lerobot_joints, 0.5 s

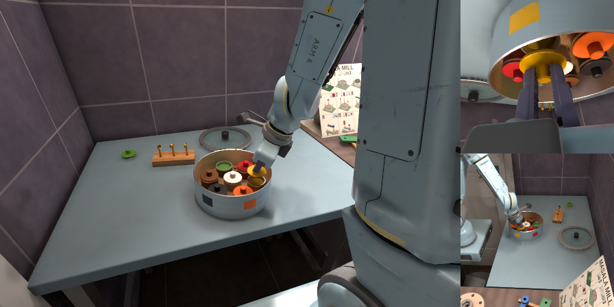R joints -6 13 -19 136 37 36 67, 421 -8 91, 21 26 -94, -79 62 0, 14. Torso joints 479. Camera 17 188 402, 81 -24 -53, -28 -96 0
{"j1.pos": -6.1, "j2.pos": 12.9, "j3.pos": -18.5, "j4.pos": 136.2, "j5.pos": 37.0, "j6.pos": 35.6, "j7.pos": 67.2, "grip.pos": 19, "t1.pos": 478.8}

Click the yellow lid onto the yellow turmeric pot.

{"j1.pos": -5.4, "j2.pos": 13.8, "j3.pos": -17.9, "j4.pos": 136.7, "j5.pos": 39.3, "j6.pos": 34.4, "j7.pos": 65.3, "grip.pos": 0, "t1.pos": 478.7}
